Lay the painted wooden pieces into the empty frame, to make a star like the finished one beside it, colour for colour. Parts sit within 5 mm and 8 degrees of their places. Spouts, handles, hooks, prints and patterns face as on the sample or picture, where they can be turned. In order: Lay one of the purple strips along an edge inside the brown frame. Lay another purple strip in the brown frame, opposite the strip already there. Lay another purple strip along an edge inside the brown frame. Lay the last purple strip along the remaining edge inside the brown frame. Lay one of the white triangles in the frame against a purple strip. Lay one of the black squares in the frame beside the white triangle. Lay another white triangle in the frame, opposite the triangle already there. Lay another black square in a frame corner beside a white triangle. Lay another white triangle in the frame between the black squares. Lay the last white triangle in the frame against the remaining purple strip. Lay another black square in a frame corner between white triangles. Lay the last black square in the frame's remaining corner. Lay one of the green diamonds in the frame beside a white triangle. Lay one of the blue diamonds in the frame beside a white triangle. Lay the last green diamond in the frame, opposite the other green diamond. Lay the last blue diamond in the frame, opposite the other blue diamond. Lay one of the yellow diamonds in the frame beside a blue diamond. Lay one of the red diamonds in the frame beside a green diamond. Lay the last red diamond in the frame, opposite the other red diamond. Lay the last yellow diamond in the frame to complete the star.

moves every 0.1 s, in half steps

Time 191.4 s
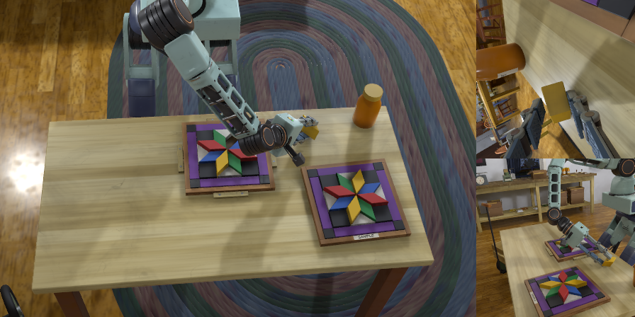C554 R560824509555558560460581458036e470716493

R493500492
R493500492
R493498492
R489498490
R486494487
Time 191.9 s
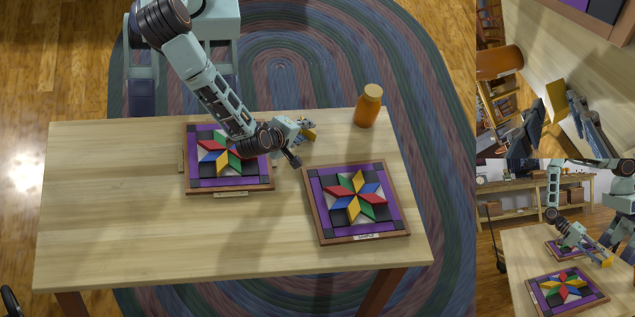C554 R558824507555558560460581458035e469716493

R485492484497500501500
R490490489489500510500
R497490496477500520500
R501486503472500526500
R501482503472500526500
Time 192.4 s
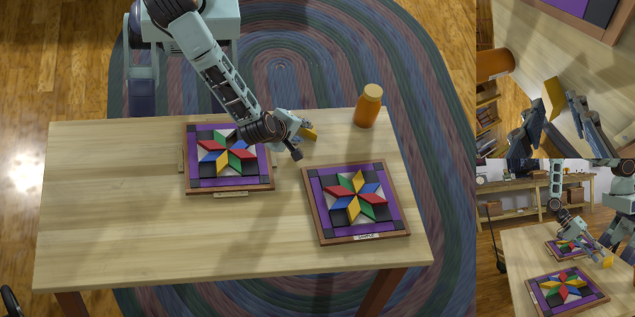C554 R555821505547573550450569447035e474703498

R504478506472500526500
R507482512474500527509
R510488516474500527500
R511494519474500527500
R513496519472498526500
